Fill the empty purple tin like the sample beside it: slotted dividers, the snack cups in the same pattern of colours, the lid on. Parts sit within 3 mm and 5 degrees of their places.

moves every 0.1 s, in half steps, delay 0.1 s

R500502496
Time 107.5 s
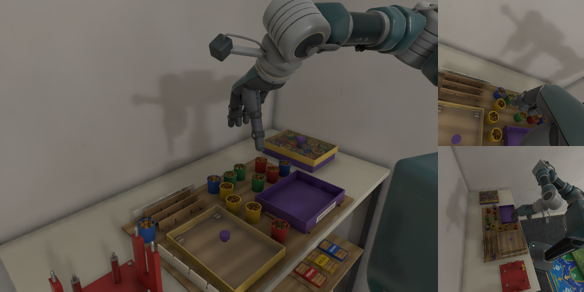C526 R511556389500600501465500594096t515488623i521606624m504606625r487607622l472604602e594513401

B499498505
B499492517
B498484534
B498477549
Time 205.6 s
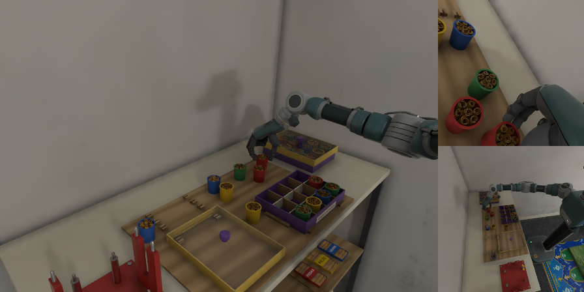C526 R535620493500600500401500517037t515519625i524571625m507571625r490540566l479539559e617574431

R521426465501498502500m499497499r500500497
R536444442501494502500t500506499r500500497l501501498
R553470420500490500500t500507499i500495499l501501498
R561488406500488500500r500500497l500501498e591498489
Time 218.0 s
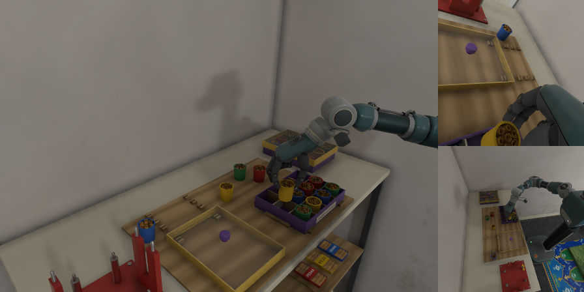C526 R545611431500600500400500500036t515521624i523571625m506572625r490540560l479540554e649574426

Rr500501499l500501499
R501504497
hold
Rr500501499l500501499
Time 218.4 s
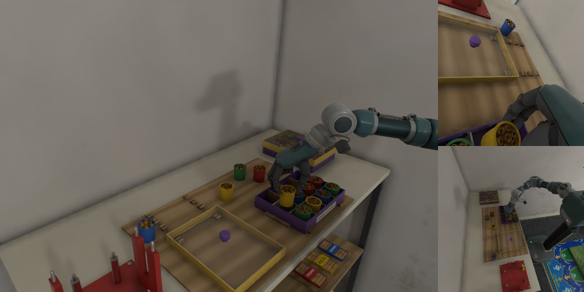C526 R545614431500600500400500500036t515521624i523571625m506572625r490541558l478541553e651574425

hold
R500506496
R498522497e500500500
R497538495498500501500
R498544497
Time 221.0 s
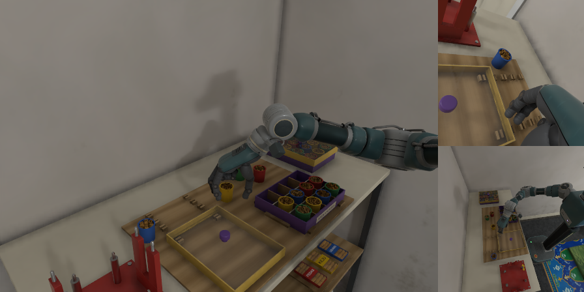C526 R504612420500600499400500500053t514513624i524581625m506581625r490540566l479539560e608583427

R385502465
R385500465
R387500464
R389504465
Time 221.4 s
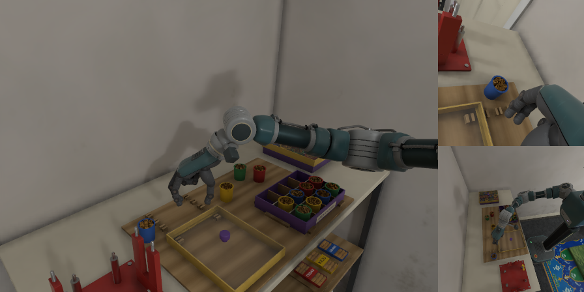C526 R480612413500600499400500500053t514513624i524581625m506581625r490540566l479539560e584581420

R404508470
R421512476
R446522483
R465530488500500500500
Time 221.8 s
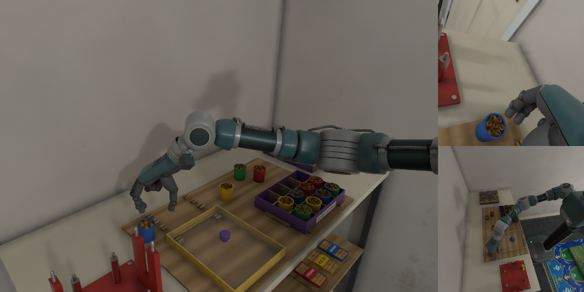C526 R459613407500600500400500500053t514513624i524581625m506581625r490540566l479539560e565576408

R484528493
hold
hold
hold
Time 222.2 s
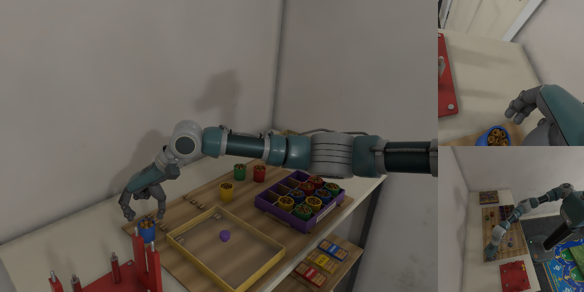C526 R454617406500600499400500500053t514513624i524581625m506581625r490540566l479539560e561576403

R502520496
R502536496t501503500i500497500m500497500
R502536496t501505500i500495500m500495500
R502522496i500495500
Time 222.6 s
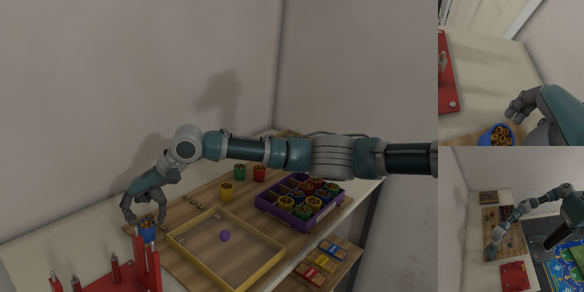C526 R454620406500600500400500500052t515513624i524581625m506580625r490540566l479539560e561578403

Rt500504500i500495500m500495500
R502504496t500504500i500495500m500495500
Ri500495500m500495500
R501498497t500504500i500495500m500495500
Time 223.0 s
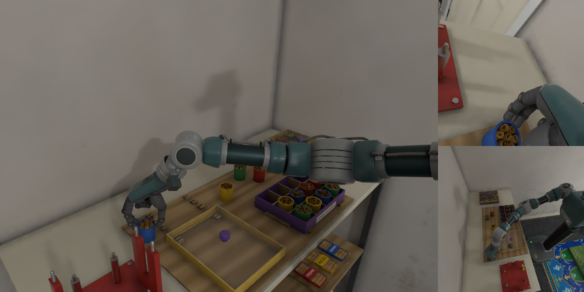C526 R454623406500600500400500500040t515519624i524574625m506574625r490540566l479539560e561579402

R501480497t500499500i500495500m501500500
R502458496t500503500i500499500m500499500
R506432499t500508499i499498499m500497499r500500497l500500498
R513420502i499499499m500497499l501500497e504458523
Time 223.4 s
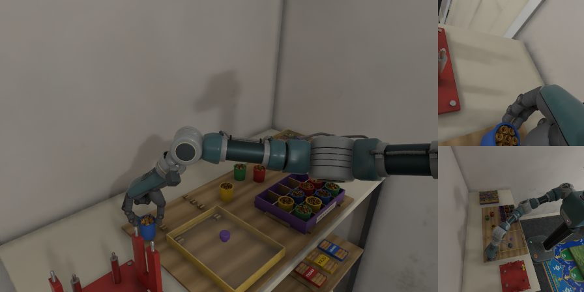C526 R454619406500600500400500500038t515518625i524570626m506572626r490540566l479539560e561578403

R530422512t500507499i500497499r500500497
R553440527m500496499r500500497l501500497
R581466543
R598484554500500500500t501507499i499496500r500501498
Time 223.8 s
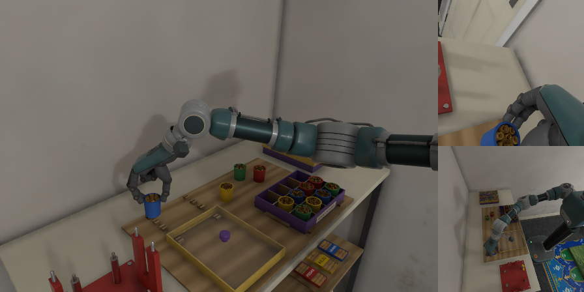C526 R460604409500600500400500500036t515520624i524571625m506572625r490540562l479539556e566572410

R608498558r500501498l500501498
R608500558t501508499m500496499e599514551
R607504556502500499500r499501498e601508546
R608502558r499501498l500501499e601504538
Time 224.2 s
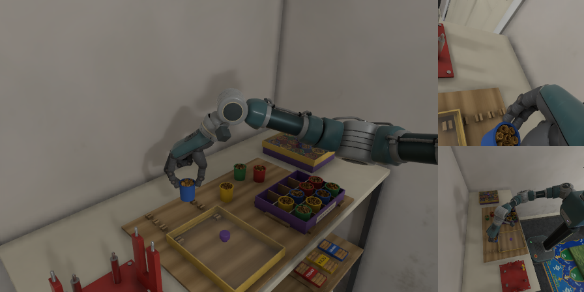C526 R481602422500600500400500500036t515520624i524571626m506571625r490541560l479540554e585576422

R608502558i500496499l500501499
R608500558
R608502558
R608502558
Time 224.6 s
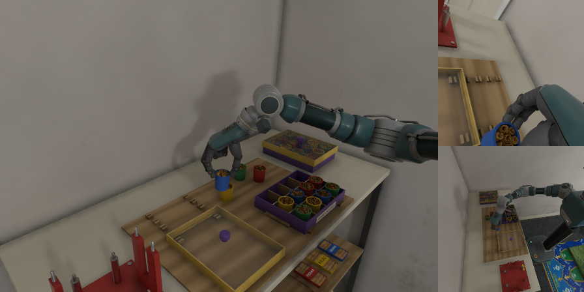C526 R503603434499600500400499500036t515520625i524571626m506571625r490542558l478541553e607577429

R608502558
R607500556
R608500558
R608500558e582480494
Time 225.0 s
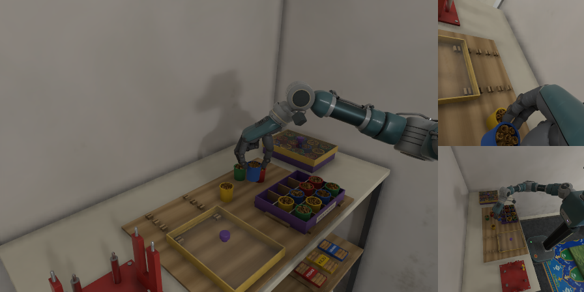C526 R525603447499600500400499500036t515520625i524571625m506571625r490542558l478541553e627576430

R608502558e578476491
R605502557e570476489
R595506551502500499500
R583512544
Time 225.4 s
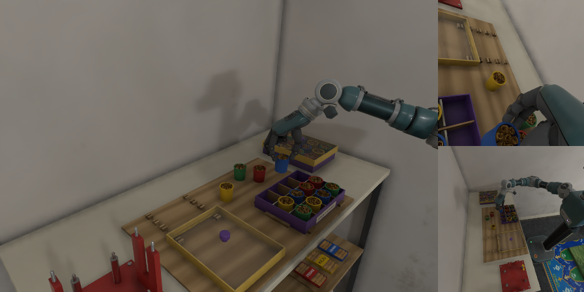C526 R548603460499600500400499500036t515520625i524571625m506571625r490542558l478541553e646572428

R566526533
R549536525
R530546512
R516546504
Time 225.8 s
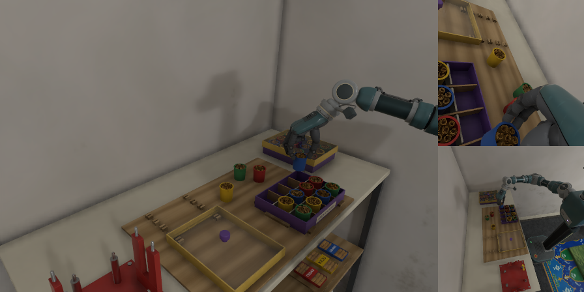C526 R562608468499600500400499500036t515520625i524571625m506571625r490542558l478541553e655570425

R504530500
hold
R500500496
hold
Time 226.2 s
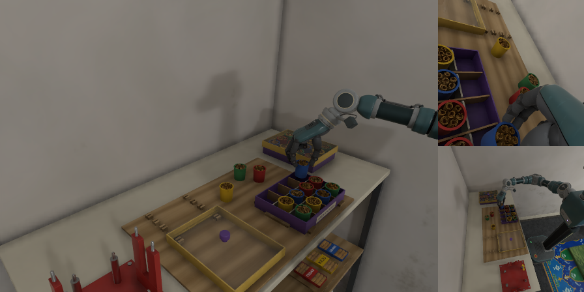C526 R564614470500600500400500500036t515520625i524571625m506571625r490542558l478541553e656571424

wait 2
R498518497499500498500
R495536496498500497500
R495546496
R498540497t501506499i499497499m500497499
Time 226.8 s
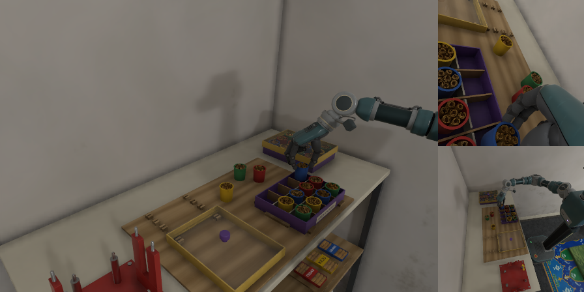C526 R563617469501600499400501500036t515520625i524571625m506571625r490542558l478541553e655572425

R501526495t500502500i500499500m500499500
R501512495t500499500i500501500m500501500
Rt500499500i500501500m500502500
Rt500498500i500502500m500502500
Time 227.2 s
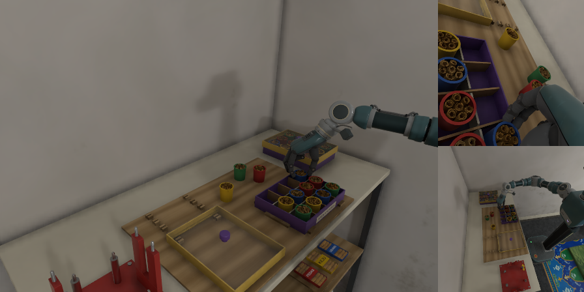C526 R563623469501600499400501500038t515519625i524571626m506572625r490542558l478541553e655574424

Rt500498500i500503500m500503500
Rt500495500i500507500m500506500r500500501l500500501
Rt500495500i500507500m500507500r500499504l500500502
Rm500508500l501498505
R495482496r500500504l501498504
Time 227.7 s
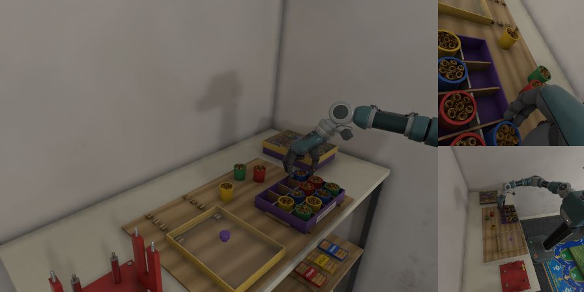C526 R563623469501600499400501500048t515515625i524578625m506578625r490541559l478541554e655574424

R487456494t500501500r500501503
R462446483t500499500i500501500r500500502l500500502
R433458472m500499500r500500502l500500502
R405478465t500499500
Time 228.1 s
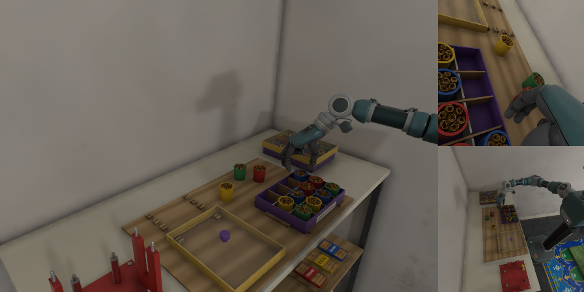C526 R560616468501600499400501500053t515513625i524580625m506582625r490541564l479539558e653573425

R390490462r500500501e410518520
R384498459501500502500m500499500r500499501e403516517
R384500459
R385502458
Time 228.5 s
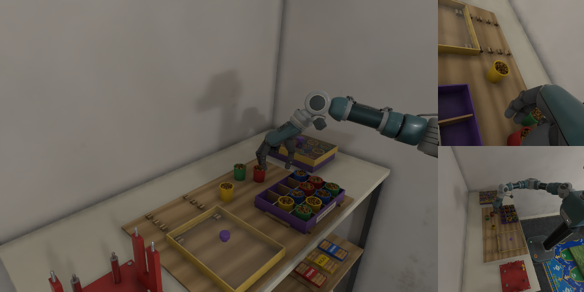C526 R539613461501600499400501500054t515513625i524581625m506581625r490541565l478539559e636576429

R385500458
R394502462
R411506466
R437516474
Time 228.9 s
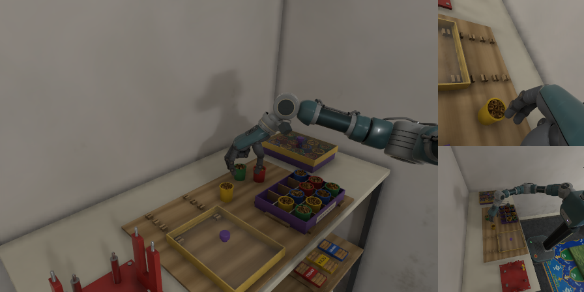C526 R515613453501600499400501500053t515513625i524581625m506581625r490540566l478539559e616579429

R457524481
R477520488
R491510492501500502500
hold
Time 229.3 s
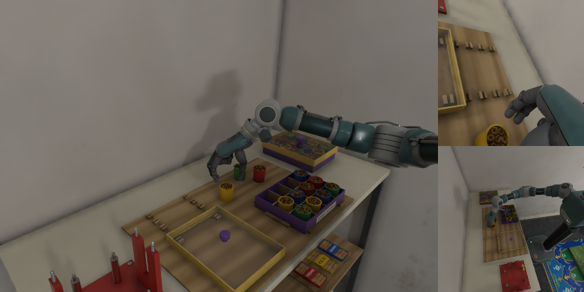C526 R505617450501600500400501500053t515513625i524581625m506581625r490540566l478539559e607581427

hold
hold
hold
R501520497
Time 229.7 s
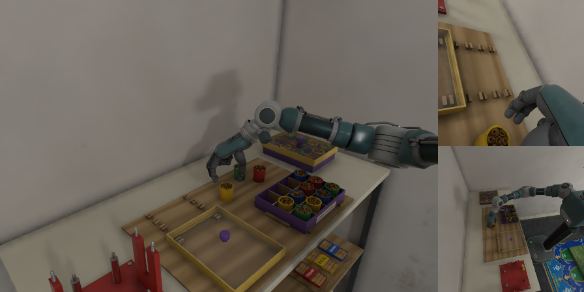C526 R504617450500600500400500500053t515513625i524581625m506581625r490540566l478539559e607581427

R501538497t500503500i500497500m500497500
R502538496t500505500i500495500m500495500
R500522496i500495500m500495500
Rt500505500i500495500m500495500
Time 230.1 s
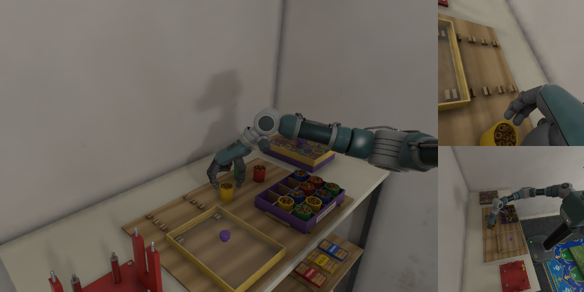C526 R504623450500600500400500500047t515516625i524577625m506577625r490540566l478539559e607583426

Rt500505500i500495500m500495500
Ri500495500m500495500
R501496497t500505500i500495500m500495500
R501482497t500500499i500494500m500500499
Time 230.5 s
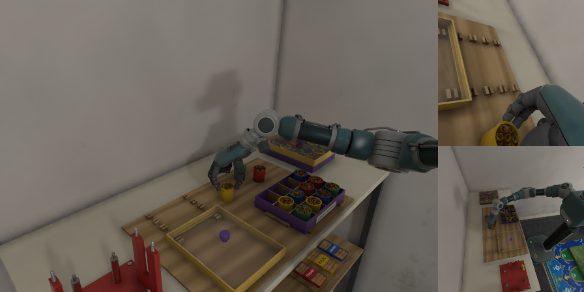C526 R504624450500600500400500500038t515519625i524572626m506572625r490540566l478539559e607584426

R502462496t500505499i499498499m500499499
R505438497t501509498i499498499m500497499r500500497l501500498e496468514
R512424497t501509499i499499499m500497500
R534426503t501506499m500498500r500500497l501500497
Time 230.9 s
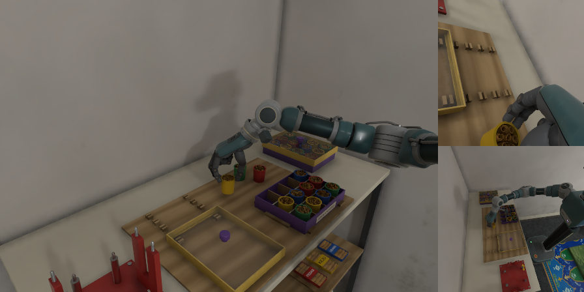C526 R505614450500600500400500500036t515521624i524571625m506572625r490540564l479539558e607581428

R562444508r500500497
R590468515m500497499l500500498
R608488518t500505499r500501498l500501498
R615500519t500506499i500496499r500501498
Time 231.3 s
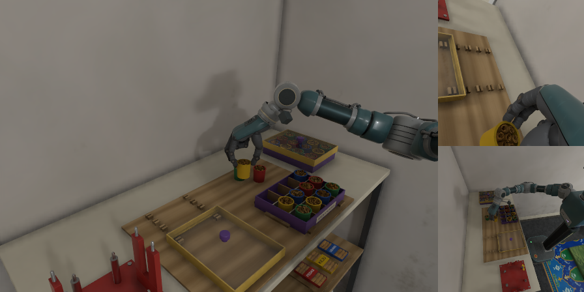C526 R519604453500600500400500500036t515521624i524572625m506572625r490540561l479539556e617576430

R614502517t500507499m500496499r500501498l500501498
R610504517r500501498
R602508517l500501498e584480486
R584518513r500501498
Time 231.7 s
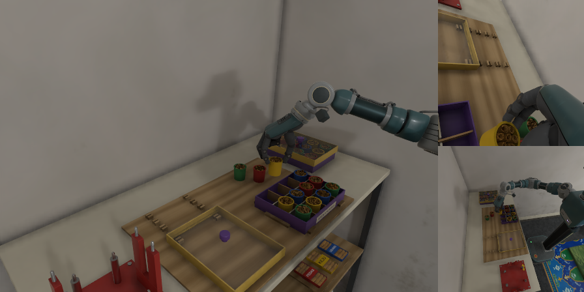C526 R542605457500600500400500500036t515521624i524571625m506571625r490541559l478541554e639575429

R562530508502500499500
R536540502
R519542501
R506528499
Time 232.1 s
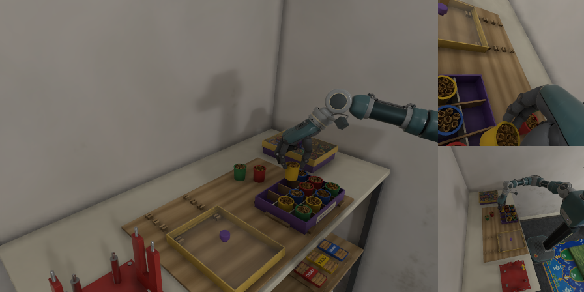C526 R554611460500600500400500500036t515521624i524571625m506571625r490542557l478541552e652572426

hold
R500500496
hold
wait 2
R498518497504500500500
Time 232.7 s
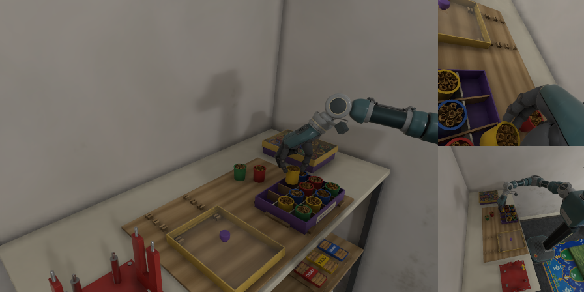C526 R554614460500600500400500500036t515521624i524571625m506571625r490542557l478541552e653573425

R497536495508500502500
R498546492507500500500
R500540496t500505499i500498500m500497499
R500526496t500502500i500499500m500499500
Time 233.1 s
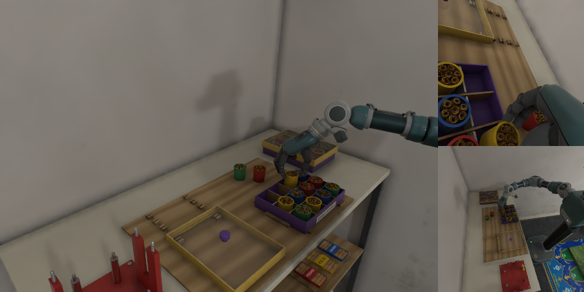C526 R554620460499600504400499500036t515521624i524571625m506571625r490542557l478541552e653574424

R500512496t500499500i500501500m500501500
Rt500499500i500501500m500502500
Rt500498500i500502500m500502500
Rt500498500i500503500m500503500
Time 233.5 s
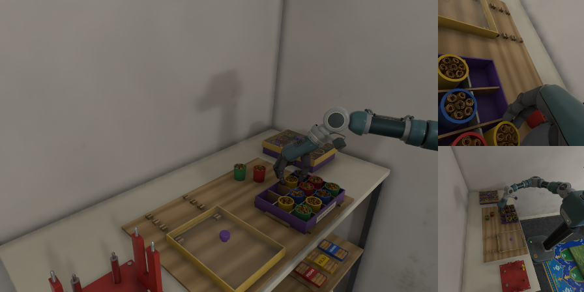C526 R554623460499600504400499500039t515519624i524572625m506573625r490542557l478541552e653575424

Rt500495500i500506500m500506500r500500501l500499501
Rt500495500i500506500m500506500r500500502
Rt500501500i500501500m500501500r500498506l501497503
R496484500500502500500t500498500i499503500m500503500l501498503
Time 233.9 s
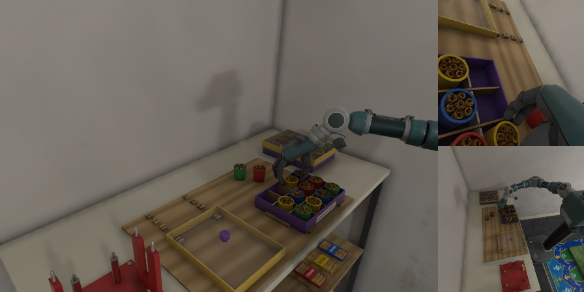C526 R554623460499600504400499500049t515514624i524578625m507579625r490542559l478540553e653575424

R486458504500506500500t500498500m500502500r500500504l501499505
R460448519498516501500r500500502
R430460534498528501500r500500502
R404480549497538499500
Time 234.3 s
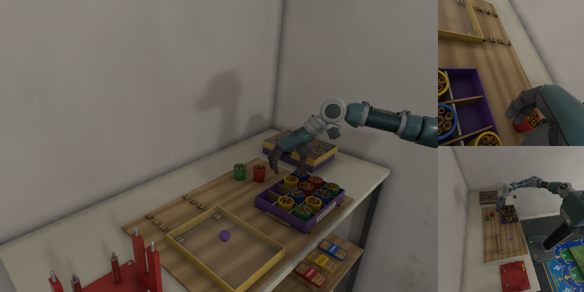C526 R549615463499600503400499508052t515513624i523580625m507581625r490541564l479539558e650575426

R389492556497544499500r500500502l500500501e374512522
R391500555497544499500e373502516
R400504551498540501500
R421510539498532501500
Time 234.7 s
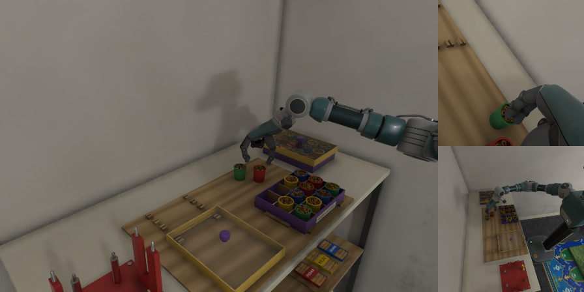C526 R526614474501600501407500536053t515513624i523580625m507581625r490540566l479539559e627577430

R443520526500524500500
R470520513501514502500
R490512503503506501500
hold
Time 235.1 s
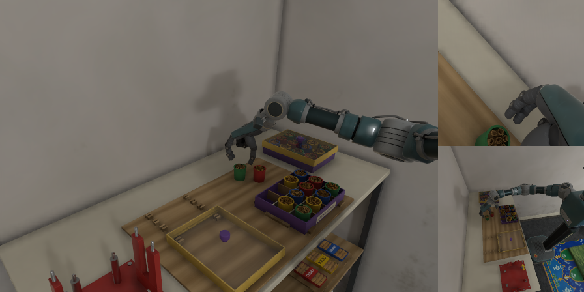C526 R516617480500600500413500550053t515513624i523580625m507581625r490540566l479539559e611578429

hold
R500504496500500500500
R500520496
R500536496t500503500i500497500m500497500
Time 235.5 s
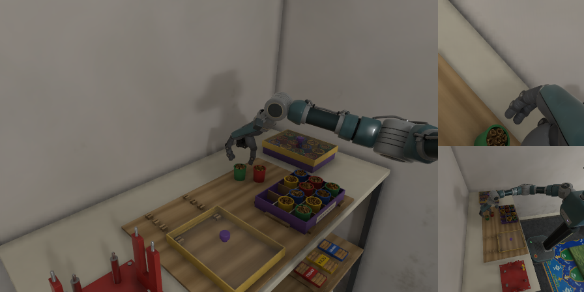C526 R516617480500600500413500550053t515513624i523580625m507581625r490540566l479539559e611578429

R501536495t500505500i500495500m500495500
R501522495t500505500
R501508495t500505500i500495500m500495500
Rt500504500i500495500m500495500
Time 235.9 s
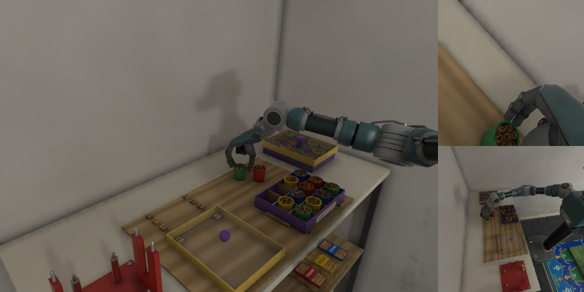C526 R516623480500600500413500550044t515517624i523576625m507576625r490540566l479539559e611580428

Rt500504500m500495500
R501496495t500504500i500496500m500495500
R501480495t500499500i501500500m499500500
R502458496t500504499i500499499m500499499r500500499
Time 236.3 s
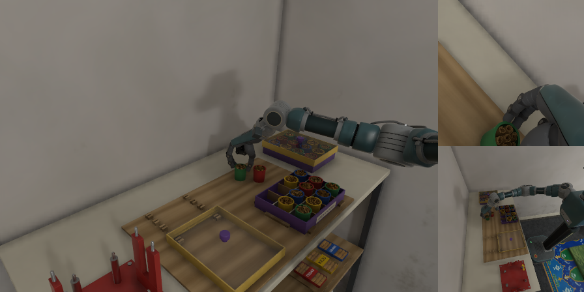C526 R516623480500600500413500550037t515519625i523572625m506572626r490540566l479539559e611580428

R503434494500498500500t501508499i500498500m500498499r500500497l500500498
R508424486500496500500m500497499l501500497
R527430466500486500500i500496500m500496499r500500497
R549448446500474500500t500506499i499494499m500495499r500500497l501501497
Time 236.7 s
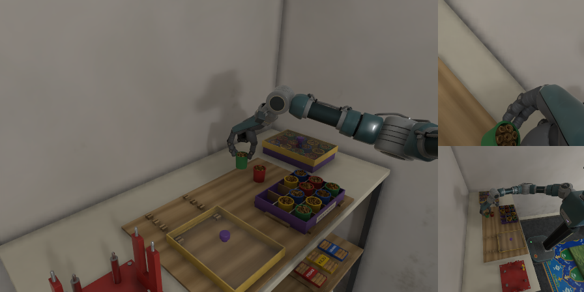C526 R517610479500600500412500548036t515521624i524572626m506572625r491540564l479539557e612576430

R571472426500464500500e581494504
R581490416500460500500i499495499r500500497l500500498
R580502411500458500500t500507499i500496499r499500497l500500498
R575508415500460500500
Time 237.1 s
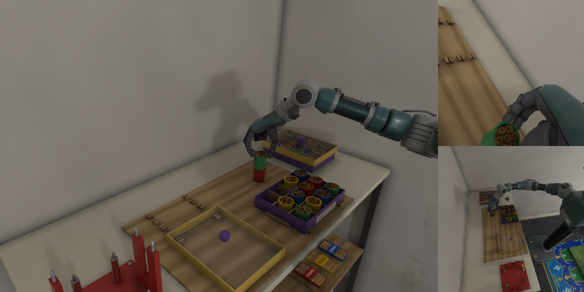C526 R532605464500600501403500524036t515520624i524571625m506571625r491540560l479539555e629575431

R563520429499466498500
R548530447499474498500t501508499i499497500r500501499l500501499
R528540465499484498500
R514542480500490500500
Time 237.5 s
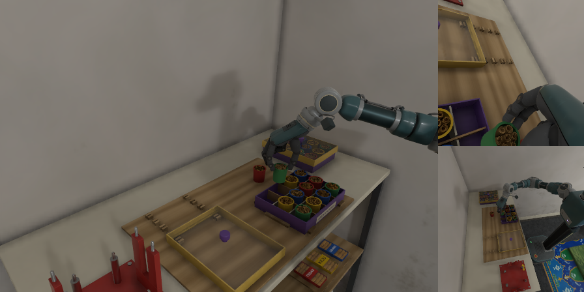C526 R544609451500600501400500503036t515520624i524571625m506571625r490541558l479540553e644575428

R507530492r500501499l500501499
R502514496497500499500
hold
R500500496500500500500
